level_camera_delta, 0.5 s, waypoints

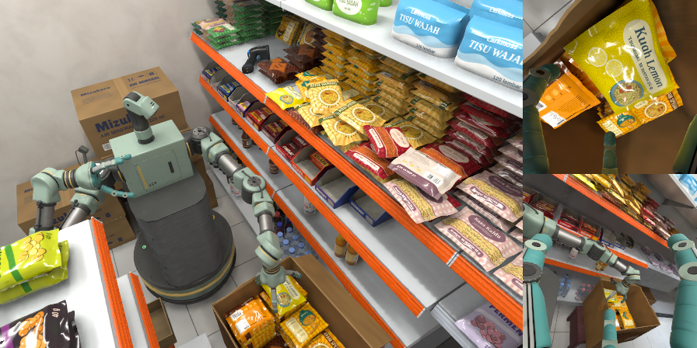R -496 719 838, 97 7 23, 24 -3 -97, 142, tips 0 -82 147, 71 41 147, -71 41 147. L -24 1175 644, 5 100 -3, 88 -3 47, 142, tips 0 105 133, 63 -37 147, -63 -37 147. Camera 1764, -4 67 74, 100 7 0

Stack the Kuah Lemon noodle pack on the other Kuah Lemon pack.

R500500500500500500500 L501557499499500501500t500500500i500500499m500500499
